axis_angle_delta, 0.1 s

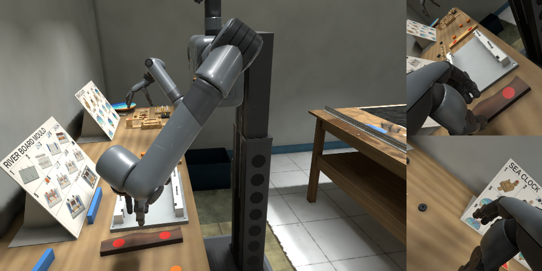R 373 -403 196, 0 0 -100, 100 0 0, 96, tips 17 -13 122, 29 106 123, 6 107 125, -18 107 121. L 330 484 135, -1 -1 -100, 0 100 -1, 30, tips 17 -23 123, 26 -70 124, 6 -70 124, -15 -71 121. Base. Camera 257 1125 590, -13 -92 -36, -99 15 -2

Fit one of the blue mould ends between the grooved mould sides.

right position: 0.0 0.0 0.0
left position: 4.3 0.8 0.0; rotation: 0.01 -0.04 1.00 14.0; gripper: 3.1; thumb: 0.0 0.0 0.0; index: 0.0 0.0 0.0; middle: 0.0 0.0 0.0; ring: 0.0 0.0 0.0
base: 0.0 0.0 0.0
